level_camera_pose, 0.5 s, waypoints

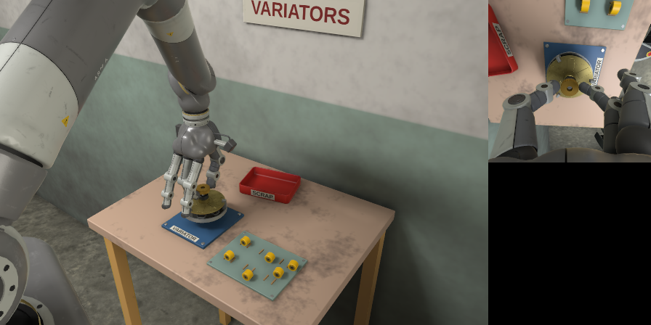R -117 560 855, 0 100 0, -59 0 -81, 35, tips 0 -30 175, 30 95 177, 0 28 177, -30 96 176. Camera 665, -1 50 87, 100 3 0
R471640464500600500441500419035t500500500i500500500m500500500r500500500

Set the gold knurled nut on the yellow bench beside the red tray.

R471640464500600500401500510039t500499500i500526484m500502500r500526483
